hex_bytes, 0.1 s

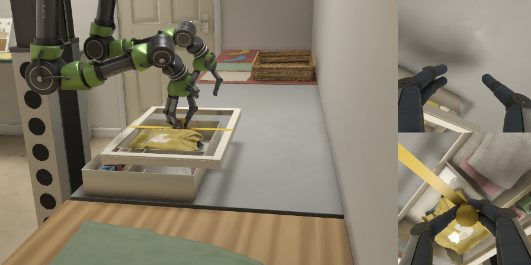R -66 423 1339, -5 100 -1, -78 -5 -62, 11, tips 0 -14 144, 12 13 145, -12 16 146. L 12 422 1712, 0 100 0, 96 0 29, 59, tips 0 39 145, 12 -37 146, -12 -37 146. Base. Camera 560, -1 32 95, 100 3 0

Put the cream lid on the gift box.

79D85D815800800800FFF8007F581180080080080080080080080080080080080087B800800800800800800800800800800800800
